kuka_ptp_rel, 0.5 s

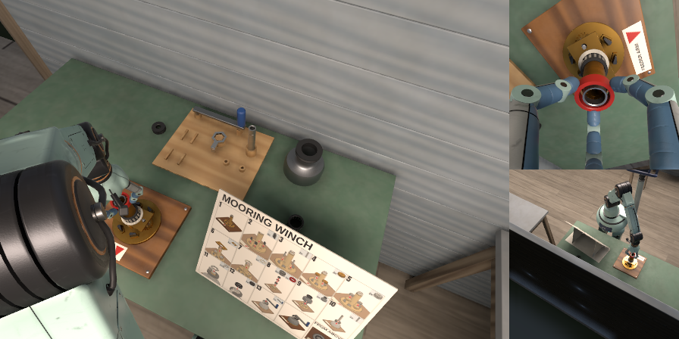R joints -50 25 106 -4 42 -70, 306 380 172, 1 6 -100, -55 84 4, 42, tips 0 -28 146, 25 15 146, -26 14 146. Torso joints 303. Base. Camera 144 -37 867, 48 18 -86, 40 -92 4

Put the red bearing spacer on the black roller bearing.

PTP_REL {A1 0.44, A2 5.12, A3 1.48, A4 -0.59, A5 -6.61, A6 0.35}
GRIP(27.1)
SET_middle({middle_x 1.2, middle_y 1.4, middle_z -0.7})
